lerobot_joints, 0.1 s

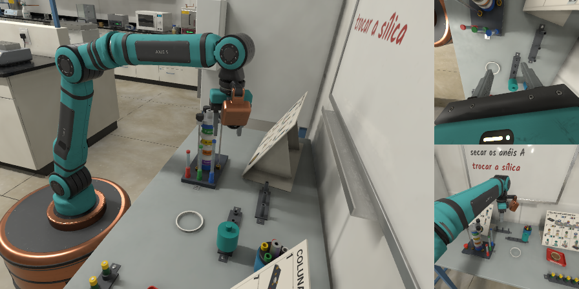R joints 13 15 69 0 96 61, 785 -159 260, 0 1 -100, 96 29 0, 59. Camera 855 -831 588, -12 87 -49, 98 18 7
{"j1.pos": 12.5, "j2.pos": 15.0, "j3.pos": 68.6, "j4.pos": 0.4, "j5.pos": 96.3, "j6.pos": 60.6, "grip.pos": 54}

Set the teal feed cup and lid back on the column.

{"j1.pos": 15.9, "j2.pos": 17.0, "j3.pos": 69.1, "j4.pos": 0.1, "j5.pos": 93.8, "j6.pos": 29.9, "grip.pos": 58}
